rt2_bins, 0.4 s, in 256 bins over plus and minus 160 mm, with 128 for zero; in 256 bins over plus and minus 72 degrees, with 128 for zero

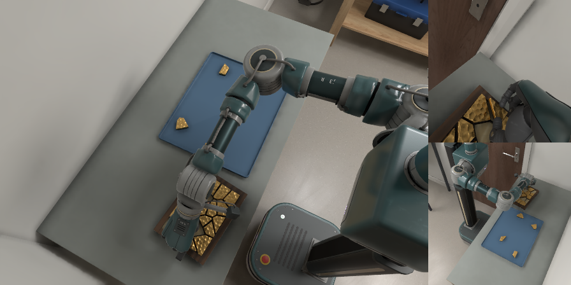R 407 248 897, 0 0 -100, -3 100 0, 11, tips 17 28 107, 18 64 108, 6 45 63, -10 42 56, -22 41 51. Base. Camera 299 309 1759, 19 -38 -91, -89 -45 0

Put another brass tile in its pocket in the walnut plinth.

0 128 128 121 128 128 128 255 128 128 128 128 128 128 128 128 128 128 128 128 128 128 128 128 128 128
